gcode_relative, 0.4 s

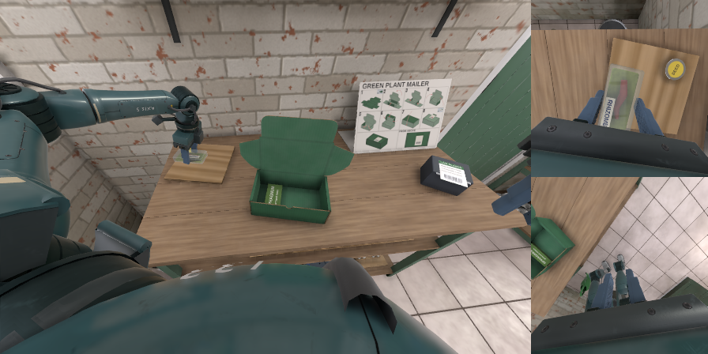R 359 -241 327, 0 0 -100, -17 -99 0, 24. L 463 477 117, -6 24 -97, 97 24 0, 54. Base. Head 23 47. Camera 104 30 534, 63 26 -73, 38 -92 0

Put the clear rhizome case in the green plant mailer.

T1 G91 G1 X0.0 Y0.0 Z0.0 A0.0 B0.0 C0.0 S24.2
T2 G91 G1 X-37.3 Y-107.2 Z9.5 A-6.0 B-1.3 C-22.4 S51.4
